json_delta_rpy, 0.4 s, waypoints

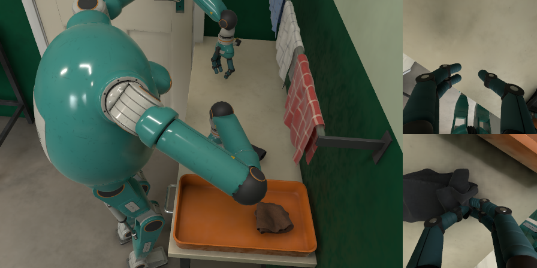R 298 -194 804, 2 1 -100, -100 0 -2, 0, tips 0 -10 144, 12 6 146, -12 5 146. L 493 146 900, 1 -1 -100, 19 -98 1, 31, tips 0 24 145, 12 -23 146, -12 -24 147. Base. Camera -131 -856 1760, 33 61 -72, 90 -44 4

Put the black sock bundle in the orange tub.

{"right": {"position": {"x": -7.6, "y": 0.1, "z": 0.1}, "grip": 0.27, "thumb": {"thumb_x": 0.0, "thumb_y": -14.7, "thumb_z": 1.2}, "index": {"index_x": 0.0, "index_y": 18.0, "index_z": 0.8}, "middle": {"middle_x": 0.0, "middle_y": 18.9, "middle_z": 0.2}}, "left": {"thumb": {"thumb_x": 0.0, "thumb_y": -0.2, "thumb_z": 0.0}, "index": {"index_x": 0.0, "index_y": 0.1, "index_z": 0.1}, "middle": {"middle_x": 0.0, "middle_y": 0.1, "middle_z": 0.1}}, "base": {"forward": 0.1, "left": 0.1, "turn_left": 0.0}}
